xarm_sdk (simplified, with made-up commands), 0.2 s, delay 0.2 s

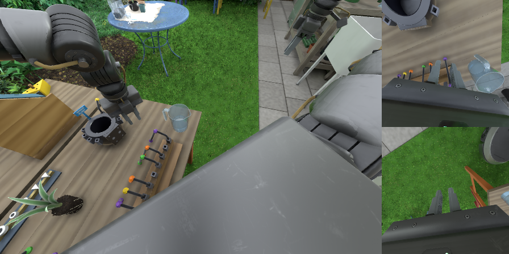R 395 -704 263, 12 7 -99, -54 84 0, 16. L 472 4 157, -1 -2 -100, 16 -99 1, 24. Base. Camera 110 -36 553, 46 -28 -84, -51 -86 0
right.set_servo_cartesian([394.8, -704.4, 262.5, -180.0, 7.9, -147.6])
right.set_gripper_position(125)
left.set_servo_cartesian([471.6, 3.9, 157.3, 179.2, 0.7, 9.0])
left.set_gripper_position(184)
base.move(0.0, 0.0, 0.0)

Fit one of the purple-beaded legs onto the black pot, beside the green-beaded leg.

right.set_servo_cartesian([394.9, -704.5, 262.5, -179.9, 7.9, -147.6])
left.set_servo_cartesian([406.8, -43.0, 160.0, 179.4, 1.4, 27.3])
base.move(0.1, 0.0, 0.0)
